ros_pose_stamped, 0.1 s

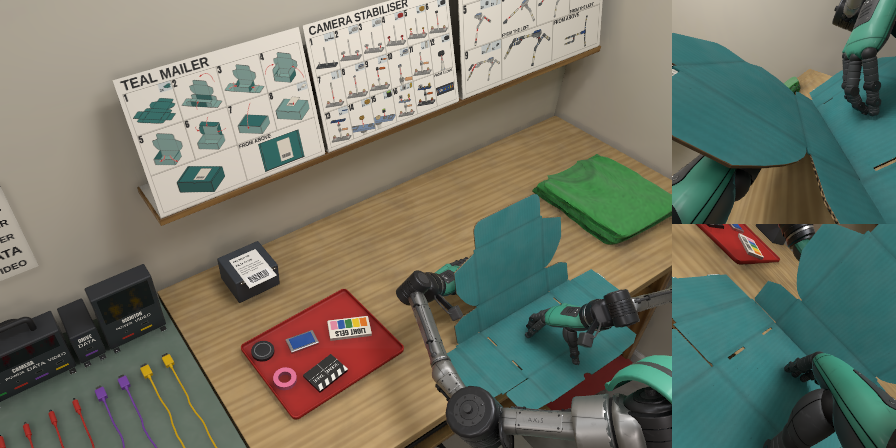R 389 70 859, -3 0 -100, 94 34 -3, 96, tips 15 -12 123, 21 106 124, 4 108 126, -13 107 122, -28 104 102. L 587 178 878, 7 -37 -93, -23 90 -37, 27, tips 53 -105 74, 27 -142 99, 5 -153 102, -18 -145 97, -39 -120 88. Base. Camera -198 878 2019, 68 -31 -66, -43 -90 -2
right_pose: {position: {x: 0.3886, y: 0.0696, z: 0.8591}, orientation: {x: -0.576, y: -0.817, z: 0.008, w: 0.011}}
right_gripper: {position: 0.0960}
right_thumb: {thumb_x: 0.0151, thumb_y: -0.0121, thumb_z: 0.1230}
right_index: {index_x: 0.0211, index_y: 0.1060, index_z: 0.1241}
right_middle: {middle_x: 0.0039, middle_y: 0.1077, middle_z: 0.1258}
right_ring: {ring_x: -0.0125, ring_y: 0.1067, ring_z: 0.1216}
right_little: {little_x: -0.0281, little_y: 0.1044, little_z: 0.1022}
left_pose: {position: {x: 0.5868, y: 0.1783, z: 0.8783}, orientation: {x: -0.118, y: 0.974, z: -0.191, w: 0.011}}
left_gripper: {position: 0.0274}
left_thumb: {thumb_x: 0.0535, thumb_y: -0.1050, thumb_z: 0.0741}
left_index: {index_x: 0.0267, index_y: -0.1417, index_z: 0.0994}
left_middle: {middle_x: 0.0048, middle_y: -0.1531, middle_z: 0.1021}
left_ring: {ring_x: -0.0178, ring_y: -0.1451, ring_z: 0.0971}
left_little: {little_x: -0.0393, little_y: -0.1204, little_z: 0.0884}
base: {forward: 0.0000, left: 0.0000, turn_left: 0.000}

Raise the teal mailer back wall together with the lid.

right_pose: {position: {x: 0.3868, y: 0.0696, z: 0.8524}, orientation: {x: -0.574, y: -0.819, z: 0.020, w: 0.020}}
right_thumb: {thumb_x: 0.0151, thumb_y: -0.0118, thumb_z: 0.1230}
right_index: {index_x: 0.0211, index_y: 0.1056, index_z: 0.1242}
right_middle: {middle_x: 0.0056, middle_y: 0.1047, middle_z: 0.1271}
right_ring: {ring_x: -0.0126, ring_y: 0.1067, ring_z: 0.1216}
left_pose: {position: {x: 0.5549, y: 0.1781, z: 0.8935}, orientation: {x: -0.100, y: 0.979, z: -0.165, w: 0.069}}
left_gripper: {position: 0.0287}
left_thumb: {thumb_x: 0.0578, thumb_y: -0.1040, thumb_z: 0.0726}
left_index: {index_x: 0.0274, index_y: -0.1440, index_z: 0.0957}
left_middle: {middle_x: 0.0049, middle_y: -0.1532, middle_z: 0.1020}
left_ring: {ring_x: -0.0181, ring_y: -0.1448, ring_z: 0.0971}
left_little: {little_x: -0.0404, little_y: -0.1229, little_z: 0.0849}
base: {forward: -0.0002, left: 0.0000, turn_left: 0.000}
